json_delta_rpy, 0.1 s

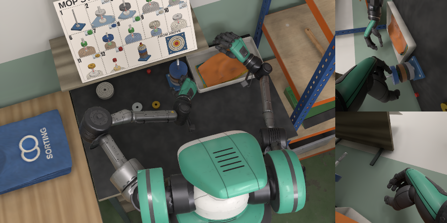R 710 -119 134, 62 71 -34, 27 21 94, 20, tips 15 29 124, 21 64 125, 4 65 125, -12 64 122, -28 67 109. L 547 64 123, 71 43 -56, -52 85 -1, 31, tips 15 -15 124, 15 -78 125, 6 -44 74, -10 -40 66, -21 -39 60. Base. Camera -278 143 1709, 41 -1 -91, -12 -99 -4

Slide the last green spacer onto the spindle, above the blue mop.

{"left": {"position": {"x": -4.6, "y": 11.2, "z": -1.6}, "rotation": {"roll": -0.4, "pitch": 0.4, "yaw": 0.0}, "grip": 0.25, "thumb": {"thumb_x": 0.1, "thumb_y": -1.7, "thumb_z": 0.0}, "index": {"index_x": 0.0, "index_y": 2.6, "index_z": 0.0}}}
